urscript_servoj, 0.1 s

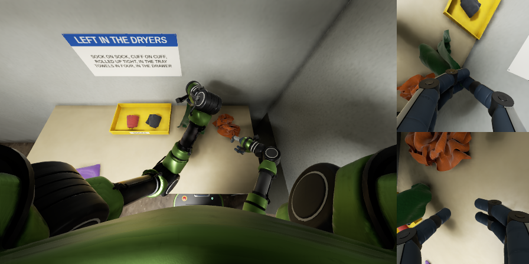R joints 28 -21 112 67 -73 98, 418 -221 980, 35 33 -88, -64 -60 -48, 36, tips 0 -27 145, 12 26 147, -12 26 147. L joints -37 15 116 -56 -86 -137, 564 39 1221, 42 20 -88, 79 39 47, 0, tips 0 4 145, 12 1 146, -12 -5 148. Torso joints 798. Base. Head 0 63. Camera 96 -1 1784, 45 0 -89, 0 -100 0
servoj([0.4940, -0.3720, 1.9528, 1.1775, -1.2712, 1.7030]) # right
rq_move(183) # right
set_thumb([0.000, -0.027, 0.145]) # right
set_index([0.012, 0.026, 0.147]) # right
set_middle([-0.012, 0.026, 0.147]) # right
servoj([-0.6538, 0.2647, 2.0261, -0.9814, -1.5054, -2.3972]) # left
rq_move(255) # left
set_thumb([0.000, 0.004, 0.145]) # left
set_index([0.012, 0.001, 0.146]) # left
set_middle([-0.012, -0.005, 0.148]) # left
set_torso([0.798])
set_base([0.000, 0.000, 0.0000])
set_head([0.0002, 1.0996])

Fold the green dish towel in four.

set_index([0.012, 0.026, 0.146]) # right
servoj([-0.6791, 0.2567, 2.1009, -1.0359, -1.4587, -2.4528]) # left
set_thumb([0.000, -0.019, 0.132]) # left
set_index([0.012, 0.017, 0.137]) # left
set_middle([-0.012, 0.018, 0.136]) # left
set_head([0.0013, 1.0991])
